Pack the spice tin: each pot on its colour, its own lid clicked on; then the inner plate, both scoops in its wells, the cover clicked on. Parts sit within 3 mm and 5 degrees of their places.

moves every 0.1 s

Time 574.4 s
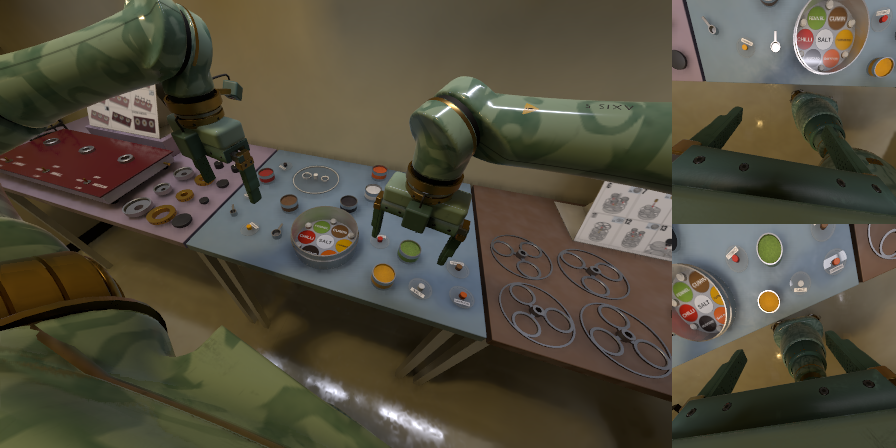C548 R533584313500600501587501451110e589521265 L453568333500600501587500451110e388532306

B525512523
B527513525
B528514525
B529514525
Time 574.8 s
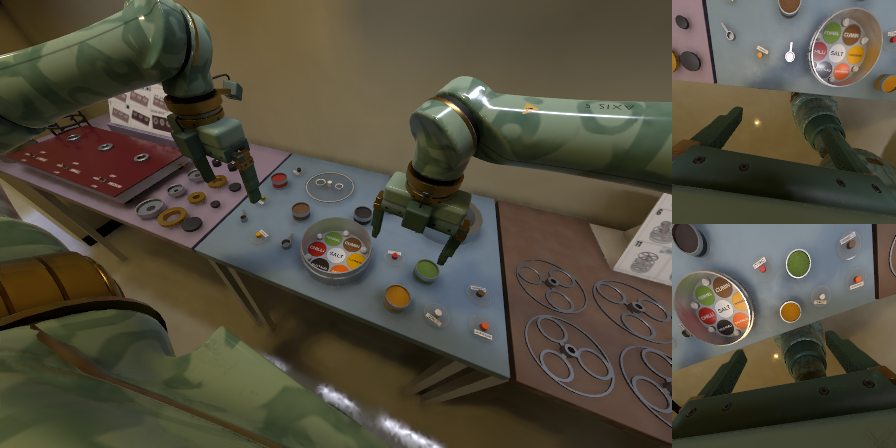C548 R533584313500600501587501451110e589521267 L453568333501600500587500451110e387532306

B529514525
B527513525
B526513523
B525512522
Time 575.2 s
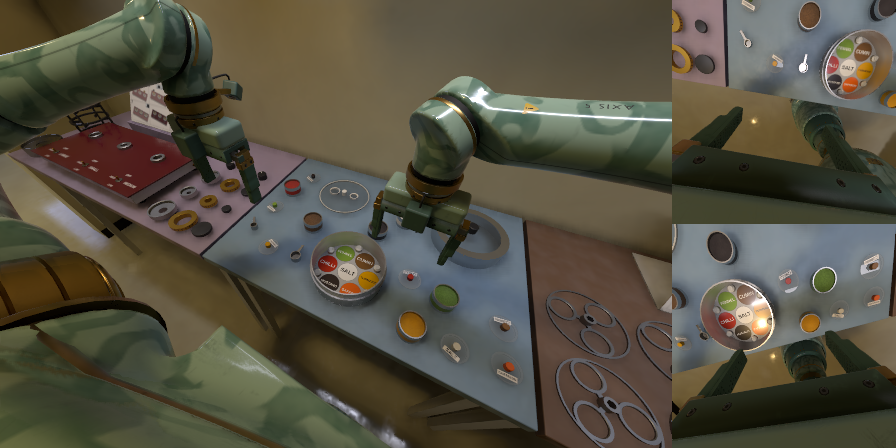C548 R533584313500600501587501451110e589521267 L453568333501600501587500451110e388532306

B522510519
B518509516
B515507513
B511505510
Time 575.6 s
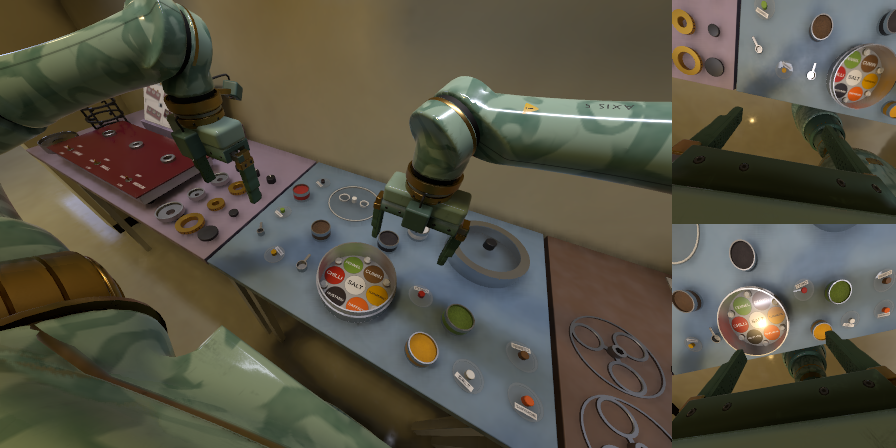C548 R533584313500600501587500451110e589521266 L453568333501600500587500451110e388532306

B507503506
hold
hold
hold
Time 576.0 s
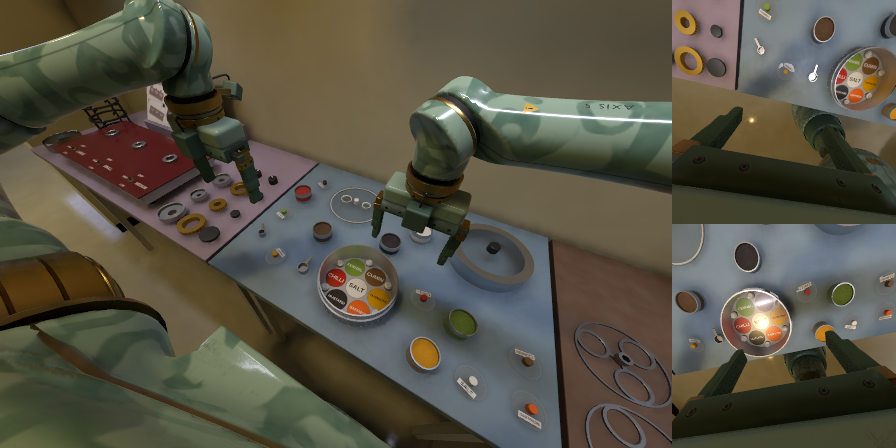C548 R533584313500600501587501451110e589521267 L453568333501600501587500451110e388532306

hold
hold
R508500493500503500500 L508500507500500500460
R518499485499507500500 L517499513500500501460
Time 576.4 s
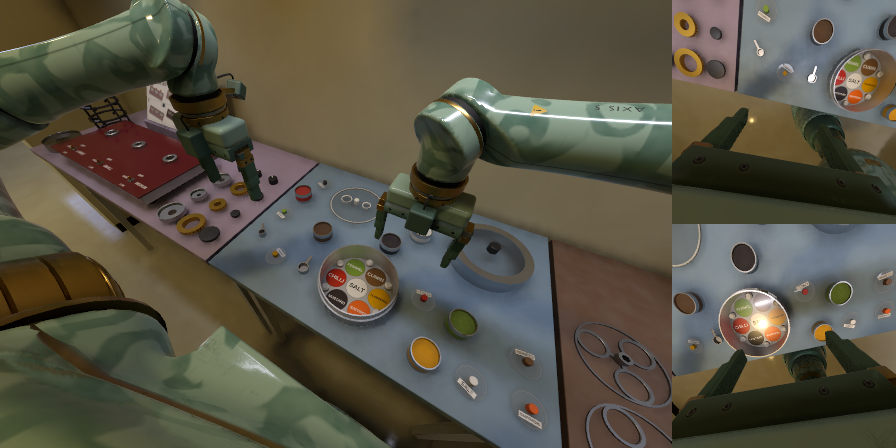C548 R536584311500600501585500448110e591521266 L455568335501600500587500451080e389530307

R529499477499510500500 L528499521500500501460e524477521
R535500473500511500500 L534500527500500500460
R538500469500512500500 L538501531500500499465
R539500467499512500500 L539501532
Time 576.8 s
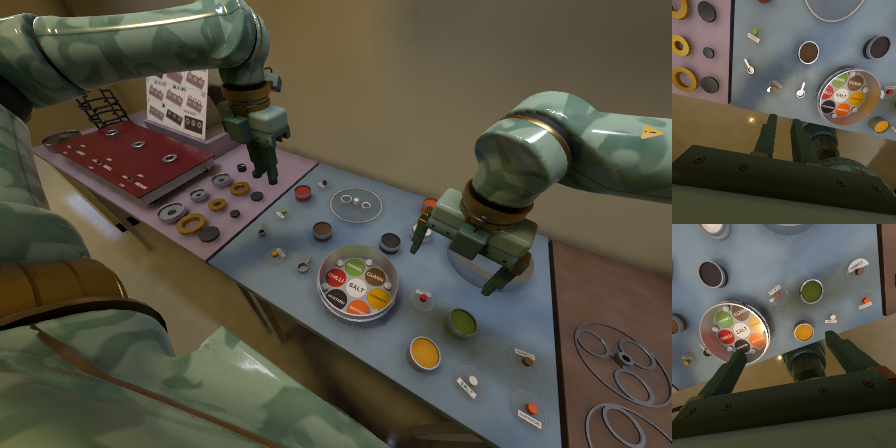C548 R550583300500600501576501435110e605520256 L469568346500600499587500451020e401520317

R540500466499512500500 L538509531
R541500467499512499500 L536519529
R540500467499511499500 L530530524501500500500
R539499467499511500500 L523538519
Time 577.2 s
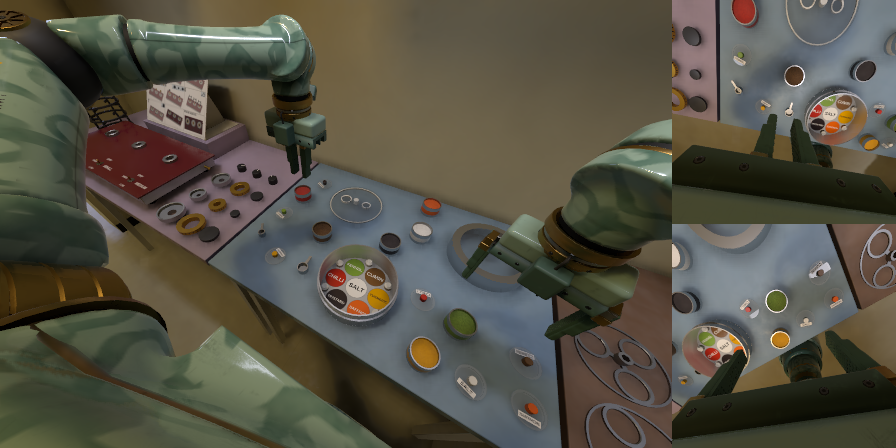C548 R565584288500600501565500424110e619521239 L482576357499600499587500451020e416519327

R540499467499512500500 L517544514
R540500467499512500500 L512547510
R540500467500512499500 L509550508
R540500467500512499500 L507551506
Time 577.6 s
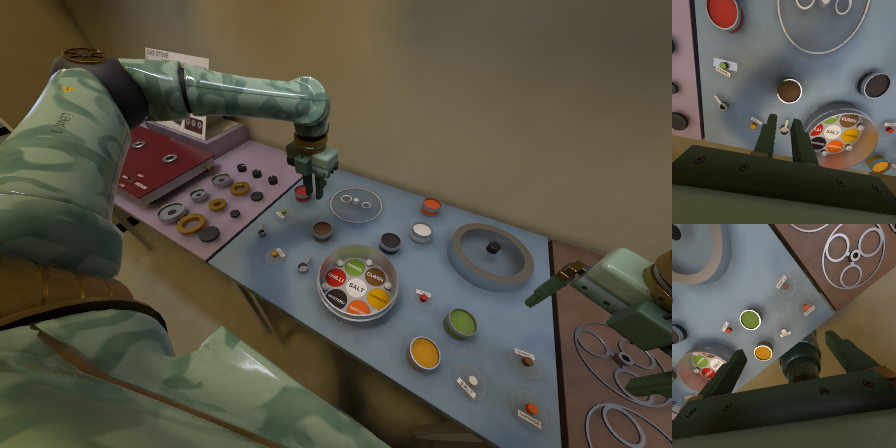C548 R585584273500600501549501413110e628523218 L489598362499600499587500451020e424527332

R540499467499512500500 L504551504
R540500467499512500500 L502551502
R540501467499511499500 L501546501
R540503467499511499500 L500539500
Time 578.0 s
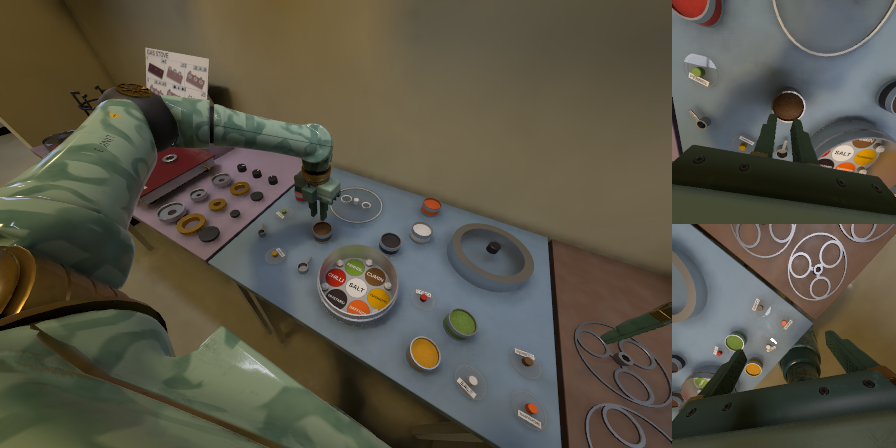C548 R600584261500600501536501407110e632527195 L490616363500600499587500451020e428537334

R541504468499512500500 L500528500
R540508468499512500500 L499516500e504505501
R539514469499512499500 L500508500
R535521472500512499500 L500503500
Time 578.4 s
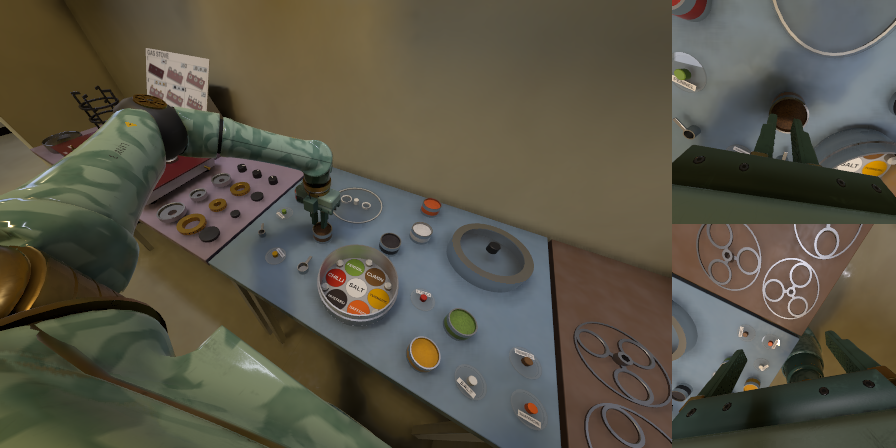C548 R618589247499600501517501401110e629535176 L490625363500600500587500451020e430541335

R526526479499509499500
R516527487499506499500
R508518494
R502507498
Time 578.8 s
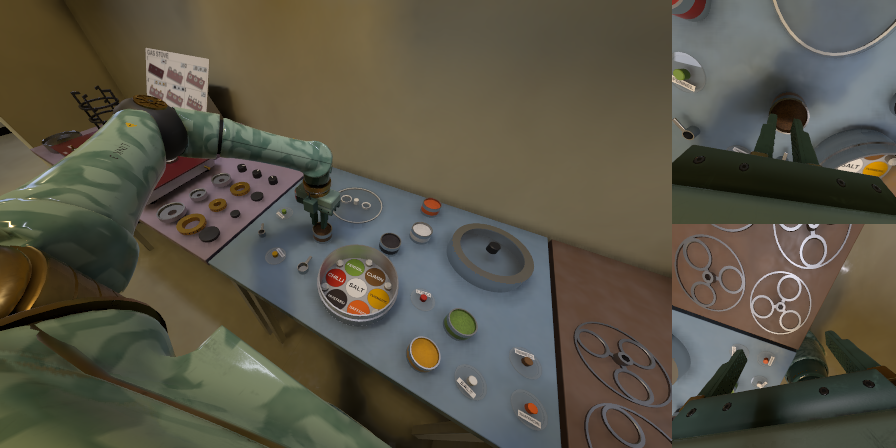C548 R624598242500600500510500400110e627540169 L490625363500600500587500451020e430541335

hold
hold
L503504500
L507509499
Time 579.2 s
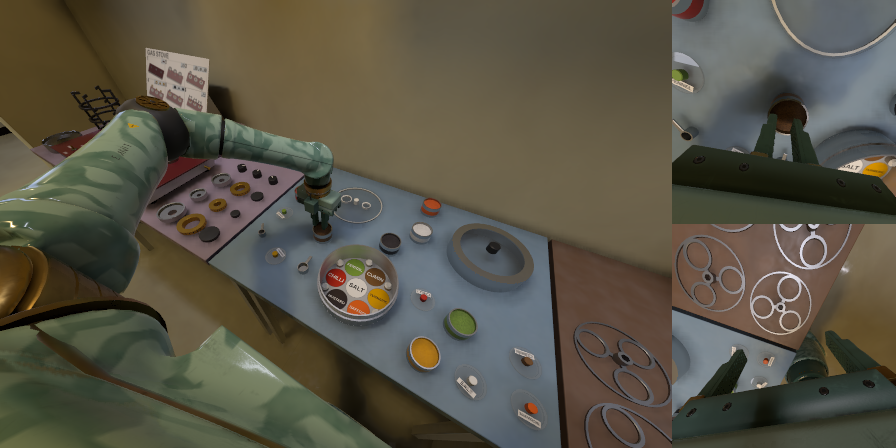C548 R624598242500600500510500400110e627540169 L491626363500600500587500451020e431541335

L506510499
L502509499
L499506500
L499503500501500500514
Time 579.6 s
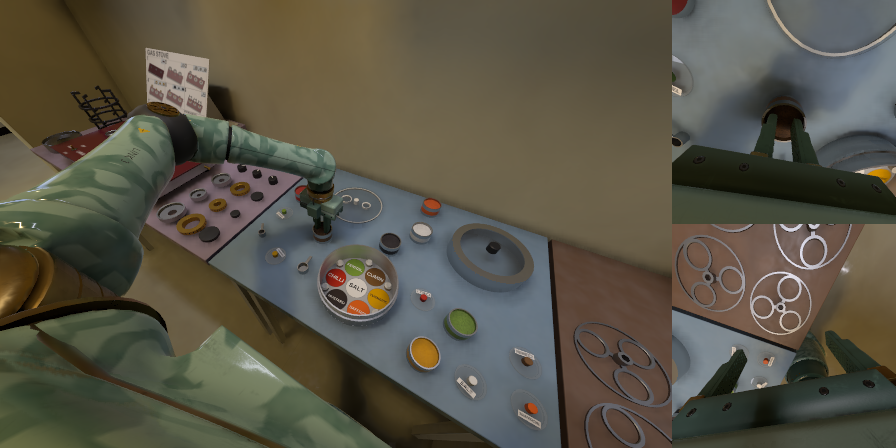C548 R624598242500600500510500400110e627540169 L492630363500600500587500451020e433544335

L500501500
hold
hold
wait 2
L500493499
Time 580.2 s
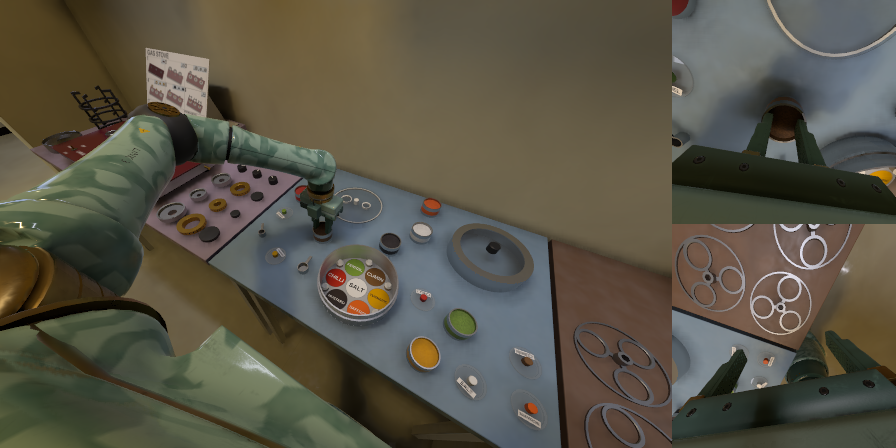C548 R624598242500600500510500400110e627540169 L492630363500600500587500451031e433544335

L501484498
L505472496
L510466491
L517466484
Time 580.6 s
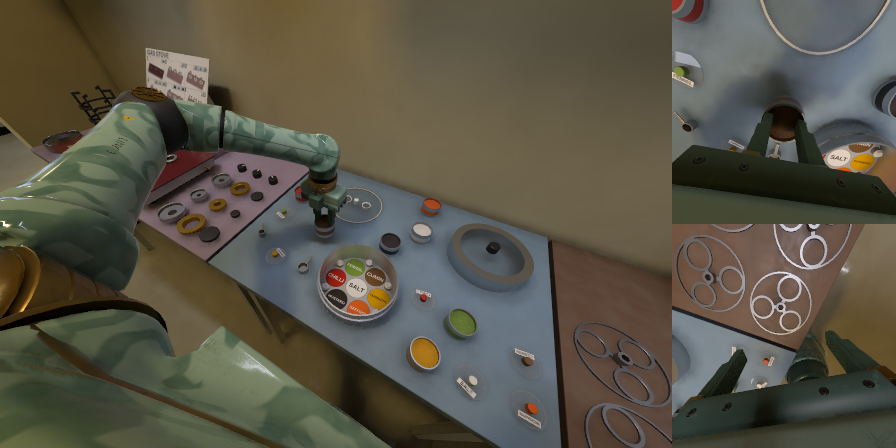C548 R624598242500600500510500400110e627540169 L495618361500600501587500451031e431539335

L524470478
L530477472
L532485469
L533493468
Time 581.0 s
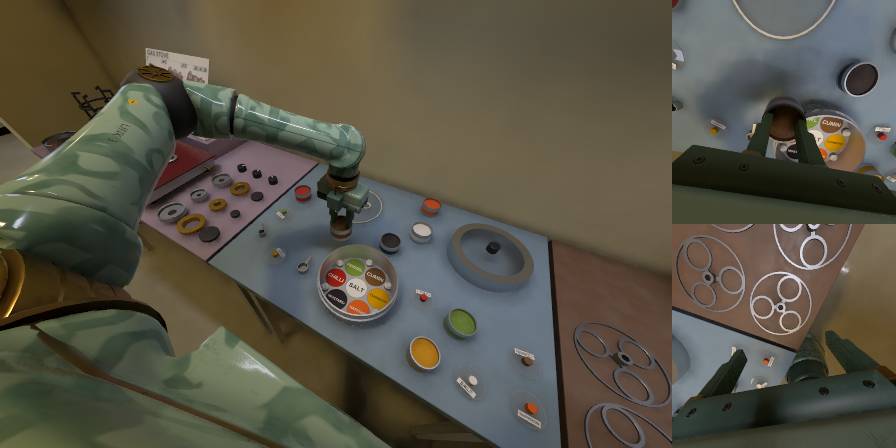C548 R624598242500600500510500400110e627540169 L507610349500600501587500451031e438533336

L535497467e532492502
L534499466e533492500
L533500467
L531501469
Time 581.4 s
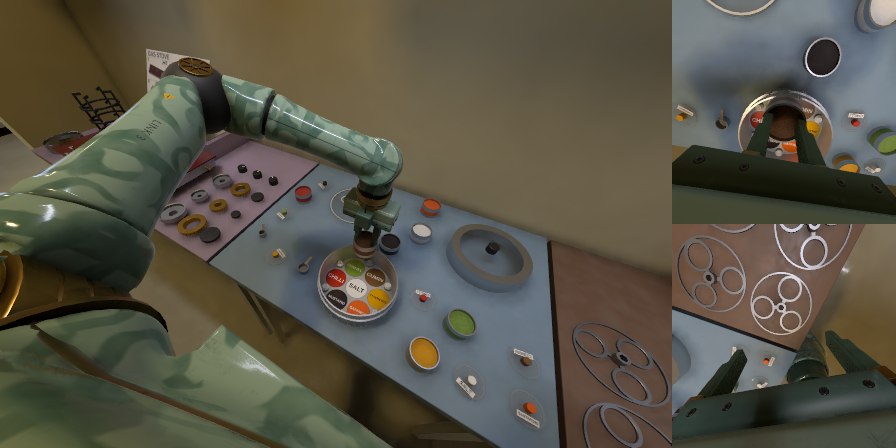C548 R625599242500600500510500400110e627540170 L522611335499600500587501451031e452530337

L527505473
L519504482
L510504490
L504503496
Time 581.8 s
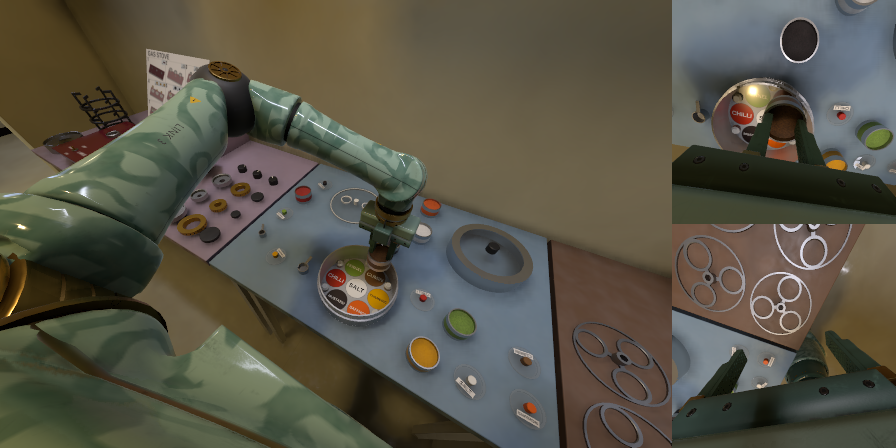C548 R625599242500600500510500400110e627540170 L529613328499600500587501451031e462531336

L501502499
hold
L499500500
hold
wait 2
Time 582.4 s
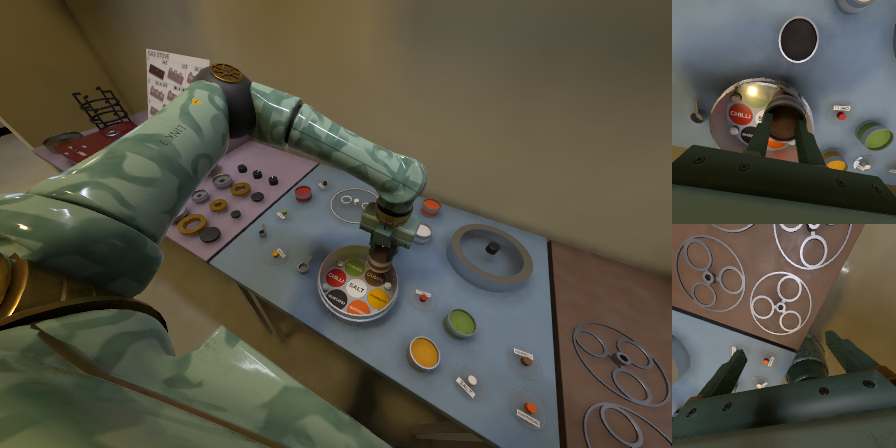C548 R625599242500600500510500400110e627540170 L529613328500600500587500451031e462532336

hold
hold
L499499500
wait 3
L500501498
L499503497
L499510497
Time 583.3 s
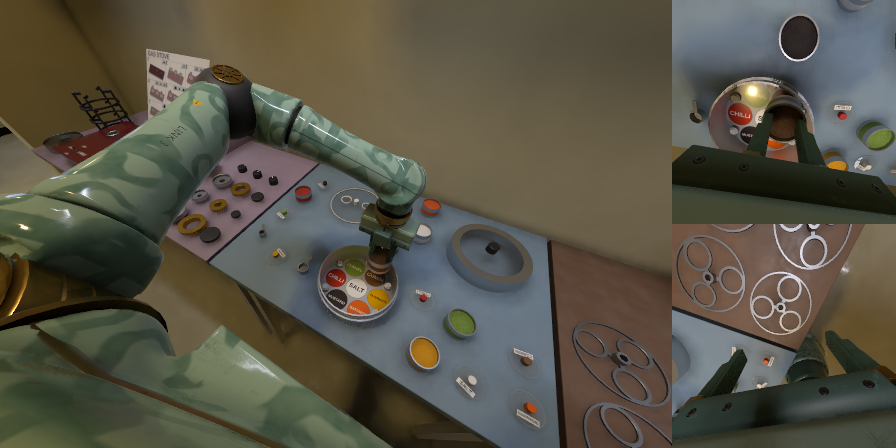C548 R625599242500600500510500400110e627540170 L529614328500600500587500451031e462532336

L499517499
L500521500
L500522500
L500520500
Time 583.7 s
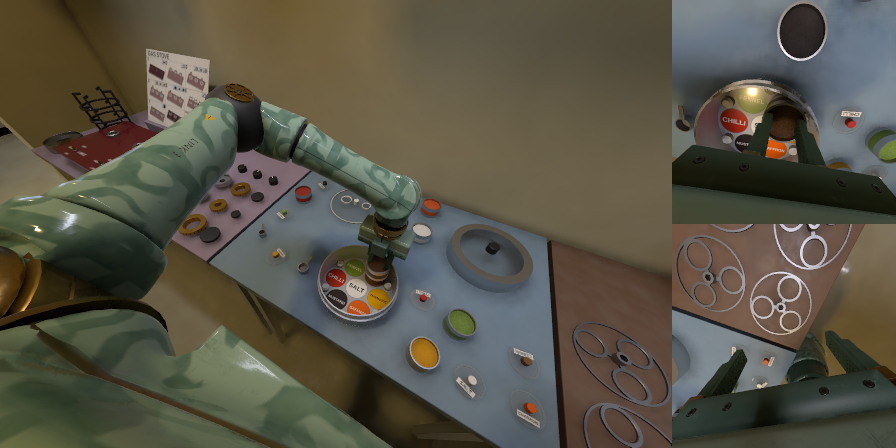C548 R625599242500600500510500400110e627540170 L529624328500600500587500451031e463537336

L500518500
L500514499
L499510499
L499506500
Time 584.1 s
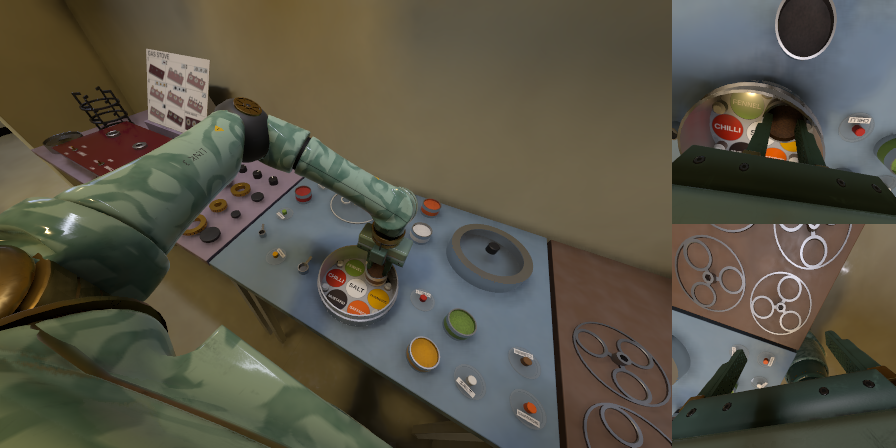C548 R625599242500600500510500400110e627540170 L529629327500600500587500451031e464542336

L500503500
hold
L500500500
hold
L500500500500500499492
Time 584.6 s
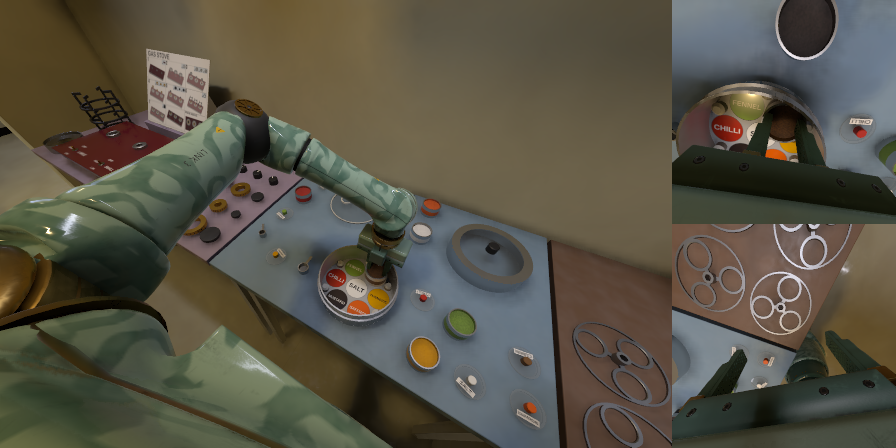C548 R625599242500600500510500400110e627540170 L529630328499600500587500451031e465542336

hold
hold
hold
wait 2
L500489500
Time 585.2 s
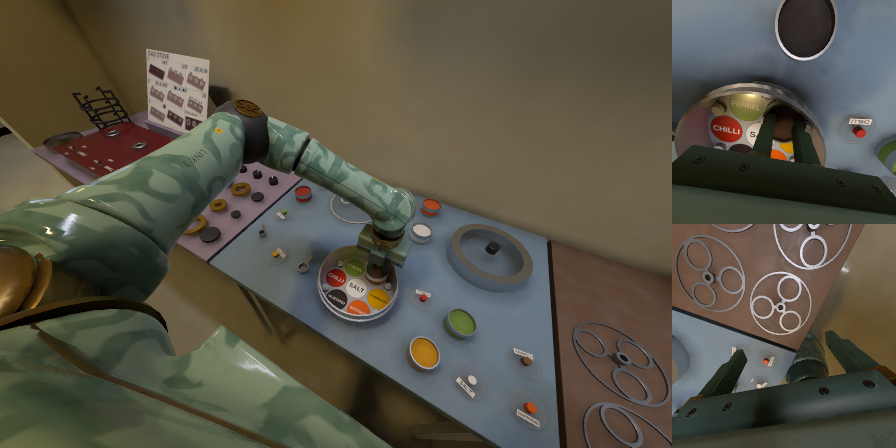C548 R625599242500600500510500400110e627540170 L529630328500600500587500451023e464542336

L500478498500500500497
L504473490
L508474479
L513483469
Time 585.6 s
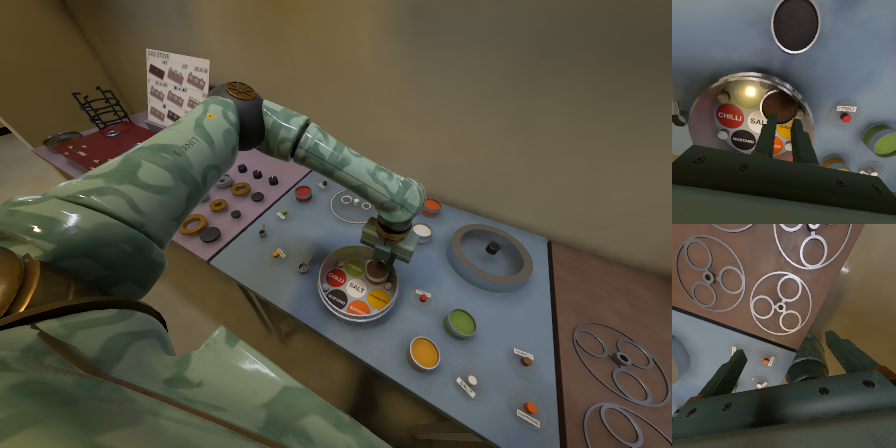C548 R625599242500600500510500400110e627540170 L530621325500600500587500451020e465536336

L516493463
L517498459
L517499458
L516500459
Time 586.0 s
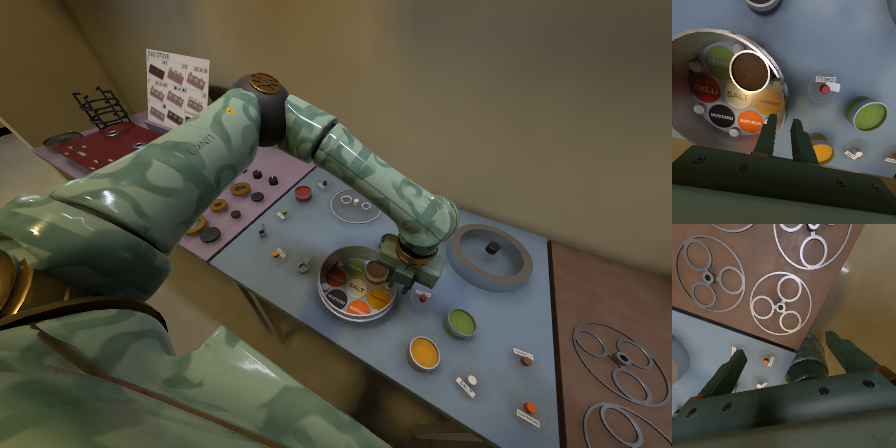C548 R625599242500600500510500400110e627540170 L537618307500600500587500451020e476533332

L516501458
L516502459
L517504460500500499500
L515509463
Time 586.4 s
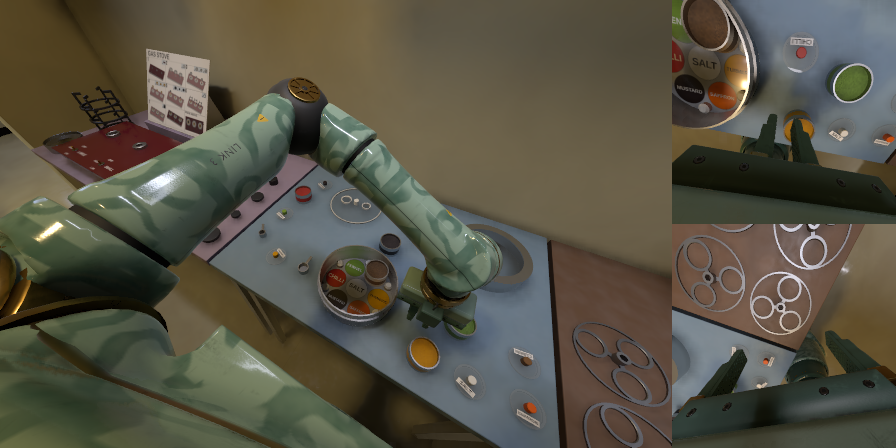C548 R625599242500600500510500400110e627540170 L543619292500600500587500451020e490533326

L512513469
L507513480
L503510491
L501507497
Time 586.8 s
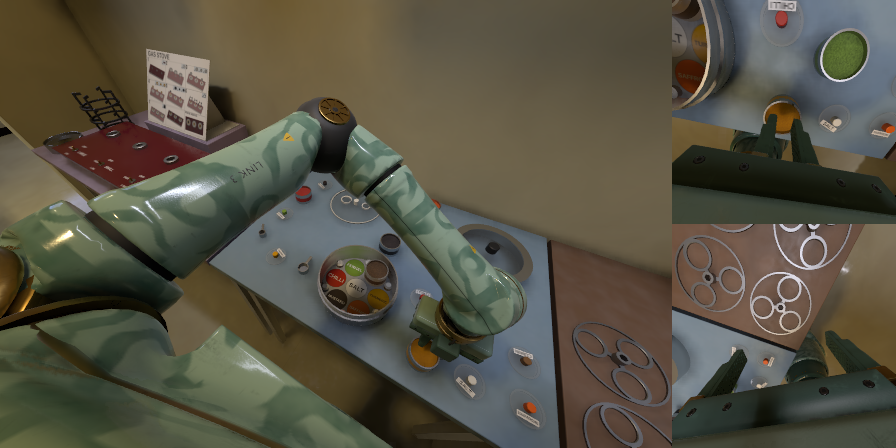C548 R625599242500600500510500400110e627540170 L548625281500600500587500451020e497537321

L500504499
hold
hold
hold
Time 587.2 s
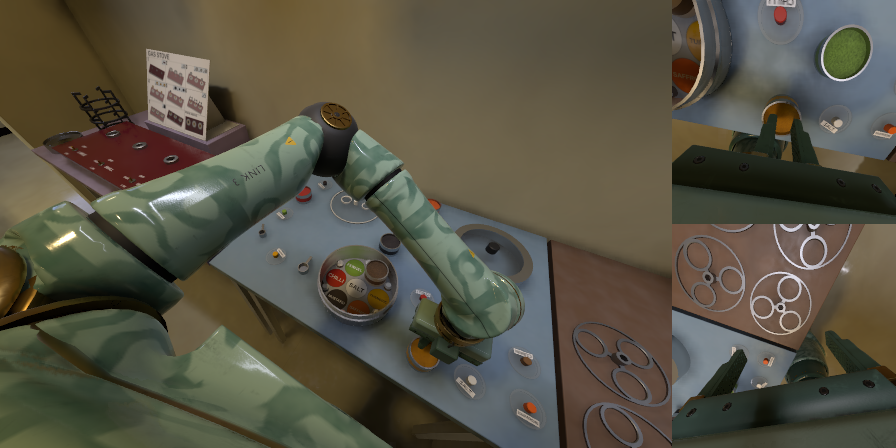C548 R625599242500600500510500400110e627540170 L548626280500600500587500451020e497538321

L498506499
L496511497
L496512497
L498509499
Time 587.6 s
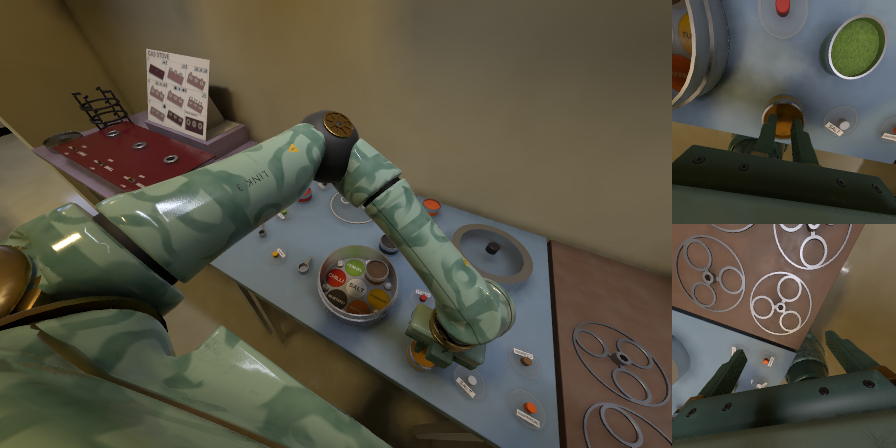C548 R625599242500600500510500400110e627540170 L547630280500600500587500451020e498540321

L499506500
L500504500500500500514
L500502500
hold
hold
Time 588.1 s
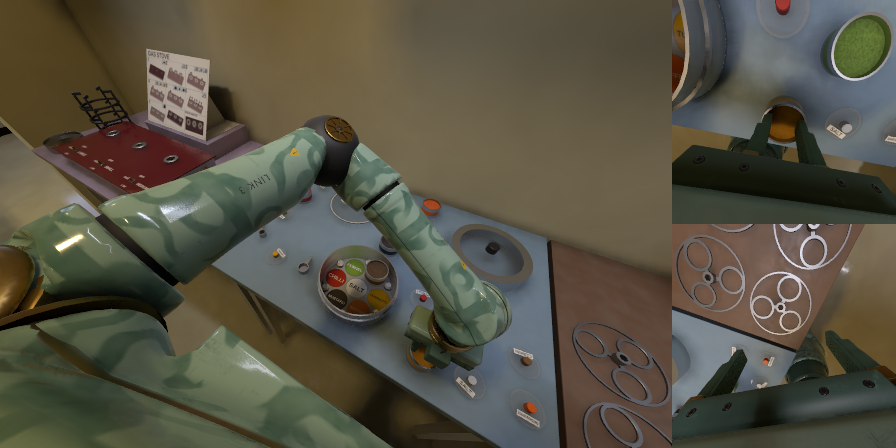C548 R625599242500600500510500400110e627540170 L547631280500600500587500451032e498542320

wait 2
L499493500
L499483501
L498472504
L496465508
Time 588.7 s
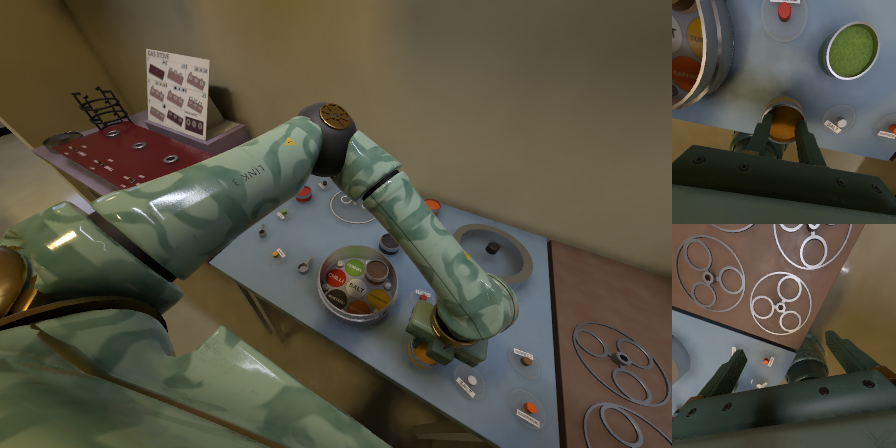C548 R625599242500600500510500400110e627540170 L546625281500600500587500451032e496537321

L492464515
L488467523
L483477531
L480486535
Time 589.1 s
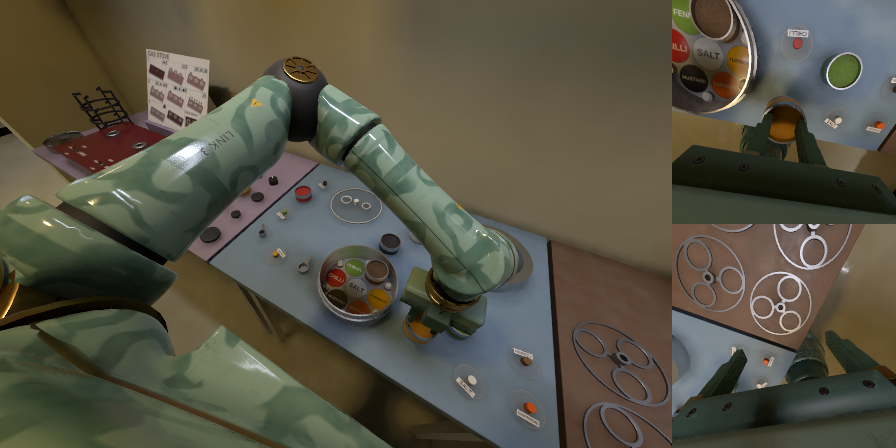C548 R625599242500600500510500400110e627540170 L542612290501600500587500451032e487527327

L479493538
L479498538
L479502537
L481505532
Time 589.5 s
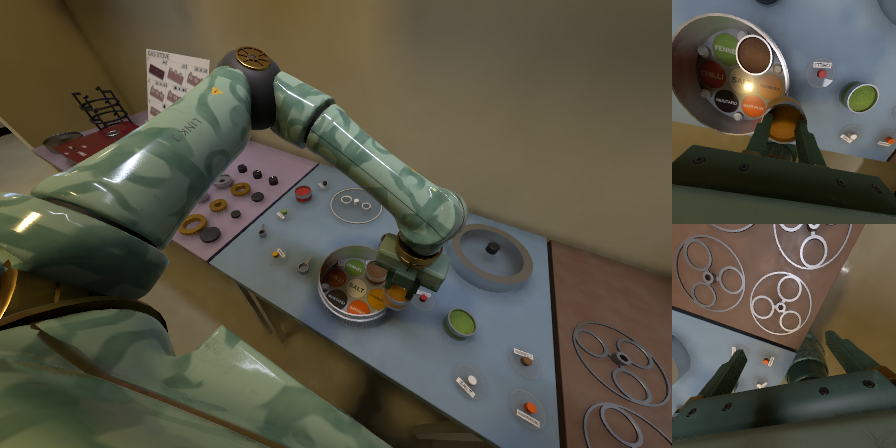C548 R625599242500600500510500400110e627540170 L534610304501600500587499451032e472527333

L487505522
L493505513
L498504505
hold
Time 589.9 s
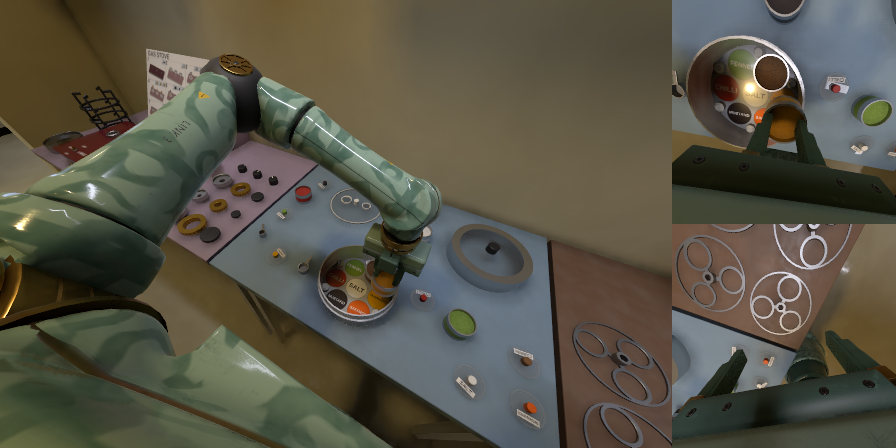C548 R625599242500600500510500400110e627540170 L529613312501600500587500451032e466529335

L500501499
hold
hold
hold
L498502499
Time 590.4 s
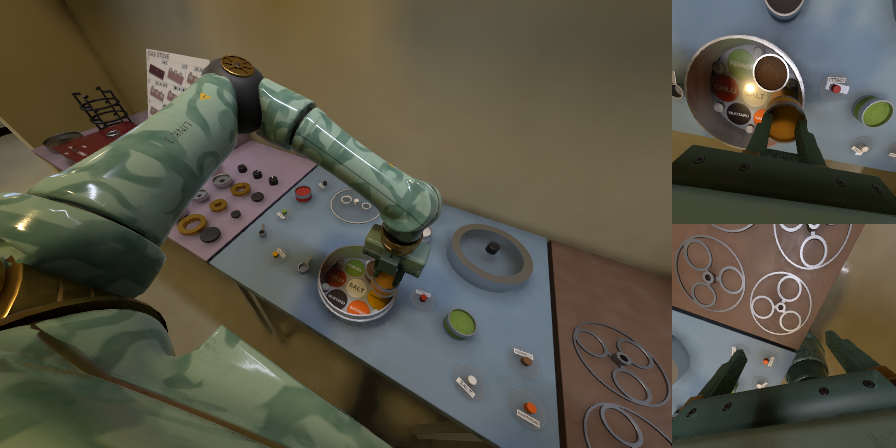C548 R625599242500600500510500400110e627540170 L530613312500600500587500451032e467529335

L497505499500500501500
L497512499
L499517499
L500521500
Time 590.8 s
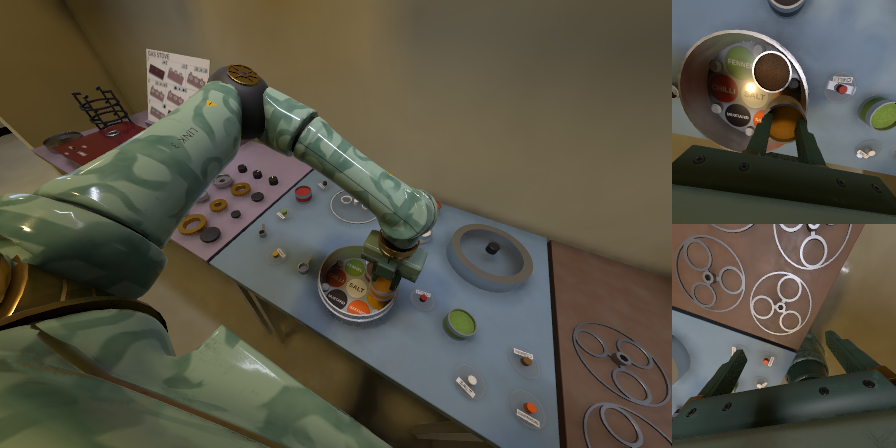C548 R625599242500600500510500400110e627540170 L529618312499600500587500451032e468532335

L500522500
L499521499
L499518499
L500513500
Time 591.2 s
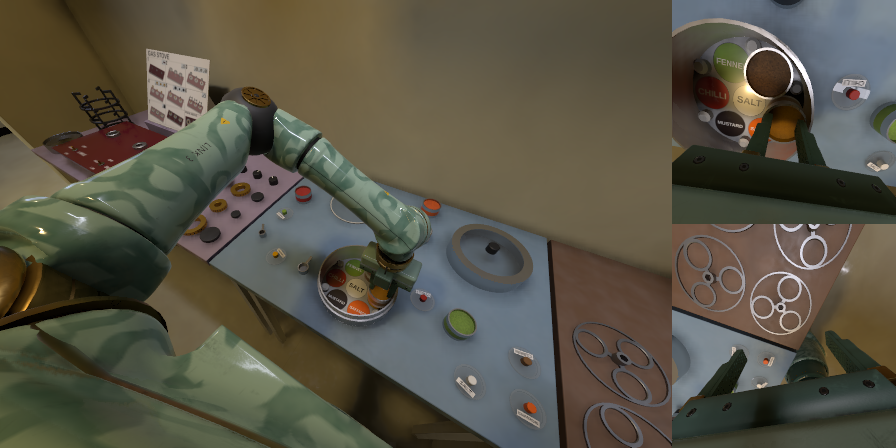C548 R625599242500600500510500400110e627540170 L529627312499600500587500451032e469539335

L500510500
L500506500
L500503500
L500501500500500500492
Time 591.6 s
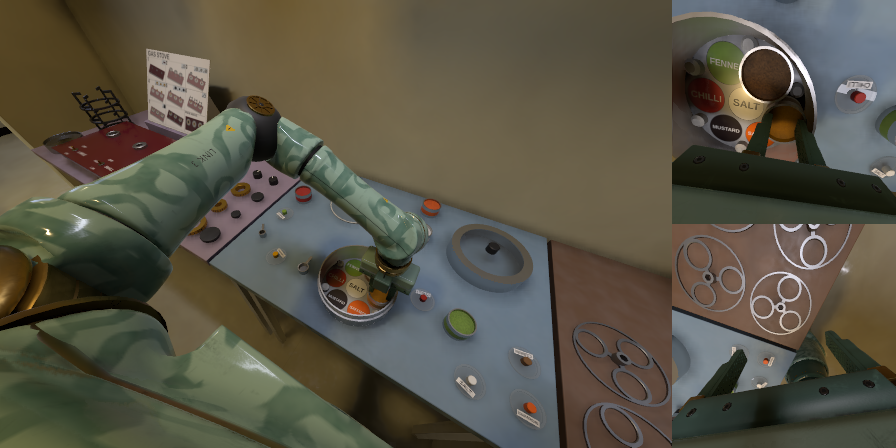C548 R625599242500600500510500400110e627540170 L529630312500600500587500451032e470541335

hold
hold
hold
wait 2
L501490499
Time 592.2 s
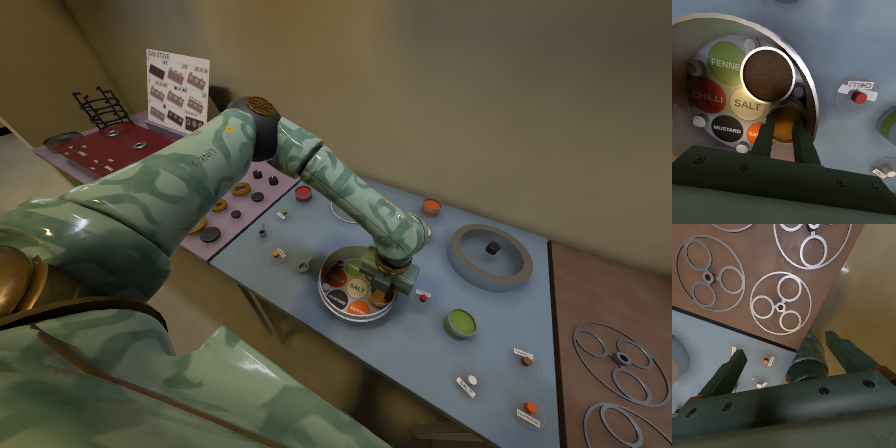C548 R625599242500600500510500400110e627540170 L529630312499600500587500451024e470541335

L502479498500500500497
L511472496
L522473491
L535482487500500500500
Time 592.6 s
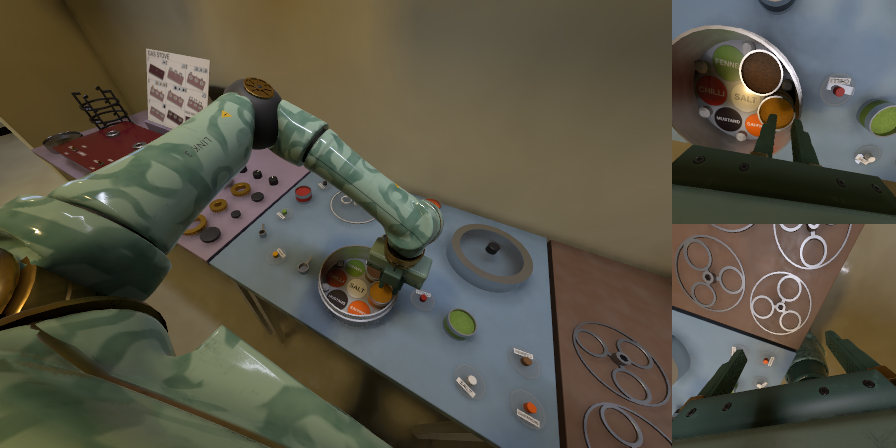C548 R625599242500600500510500400110e627540170 L534620310499600500587501451021e473534333

L543493484
L547499482
L548500481
L547502481
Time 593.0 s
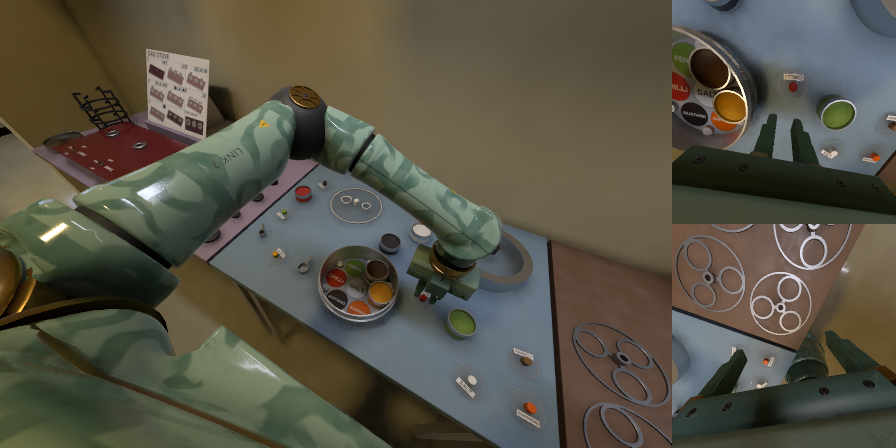C548 R625599242500600500510500400110e627540170 L553619303499600500587501451021e490536326

L546505481
L540509484
L532513487
L519514493
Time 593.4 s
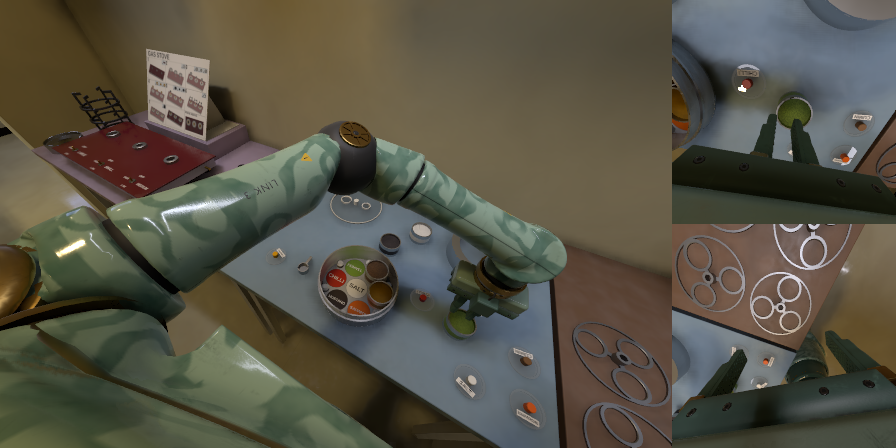C548 R625599242500600500510500400110e627540170 L568622297499600500587501451021e505542314

L508512497
L502508500
L500504500
hold
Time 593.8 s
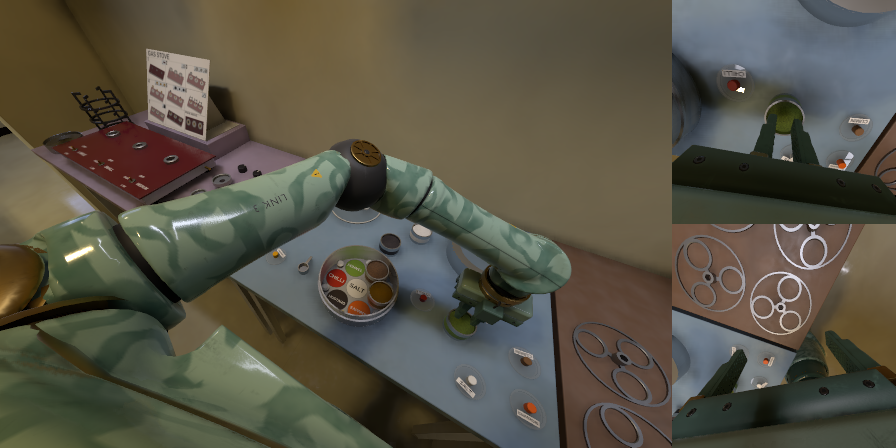C548 R625599242500600500510500400110e627540170 L572626295499600500587501451021e507546312

hold
hold
L500504499
L500509498
L499511499
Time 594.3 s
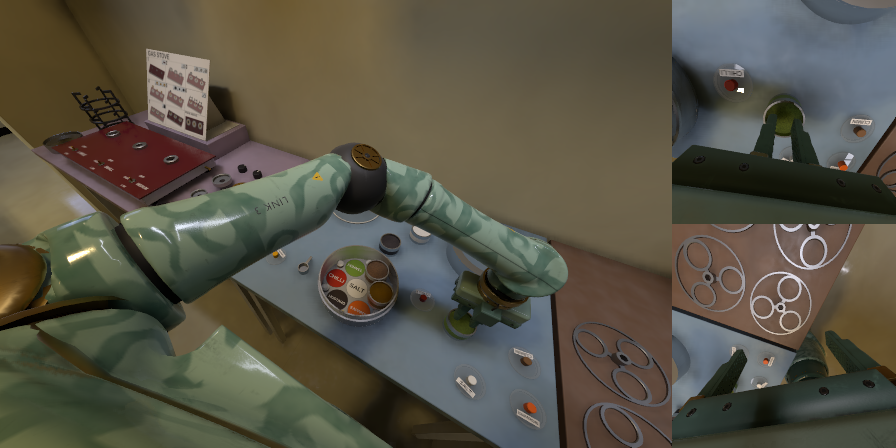C548 R625599242500600500510500400110e627540170 L572628295500600500587500451021e507547312

L499509500
L499506500
L500503500500500500514
L500501500
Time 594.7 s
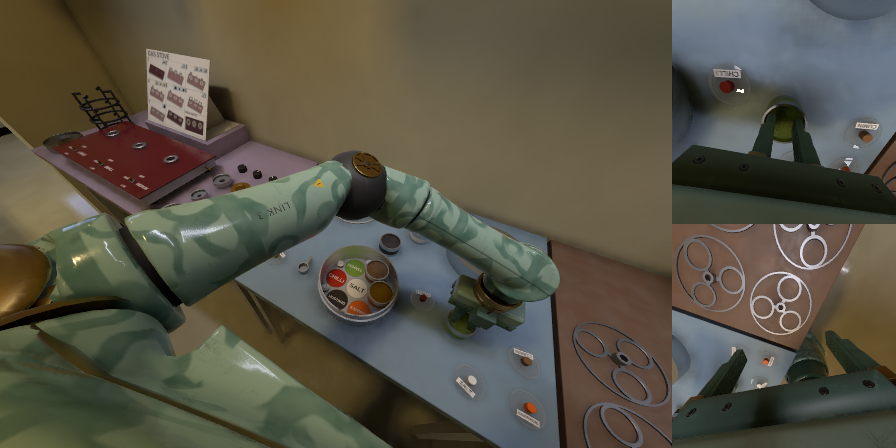C548 R625599242500600500510500400110e627540170 L572631295500600500587500451032e507549311

hold
hold
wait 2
L499492500
L498483501
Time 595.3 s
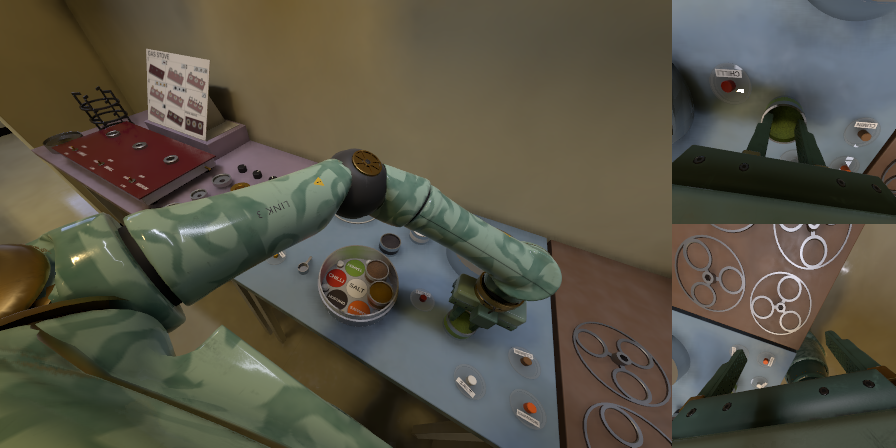C548 R625599242500600500510500400110e627540170 L572629295500600500587501451031e507548311

L494473505
L487468509
L477467516
L467470522
